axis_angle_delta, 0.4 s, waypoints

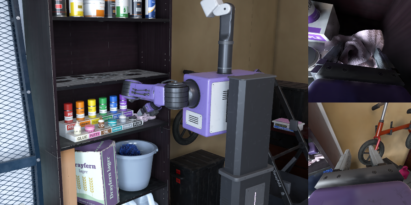R 460 -209 954, 99 -17 0, -17 -99 0, 55. L 669 40 894, 75 12 -65, 15 -99 -1, 94. Base. Camera -1059 1059 1422, 83 -52 -22, -53 -85 0

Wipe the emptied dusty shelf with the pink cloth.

right position: 0.2 0.0 -0.1; rotation: 0.00 1.00 -0.02 0.2
left position: -0.1 0.1 -1.1; rotation: -0.58 0.81 -0.10 1.6; gripper: 8.2
base: 0.0 0.0 0.0
